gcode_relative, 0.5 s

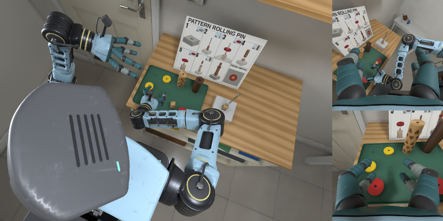R 426 40 96, 86 3 -51, 3 -100 -1, 65, tips 19 -41 131, 19 41 131, -19 36 131, -19 -36 132. L 373 86 429, 30 -84 -44, -80 -47 36, 112, tips 19 66 131, 19 -66 131, -19 -66 131, -19 66 131. Base. Camera 98 -128 894, 31 9 -95, 41 -91 4

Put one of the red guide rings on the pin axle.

T1 G91 G1 X-10.7 Y33.9 Z-24.4 A-0.7 B-0.5 C3.2 S65.6
T2 G91 G1 X-0.1 Y0.5 Z0.0
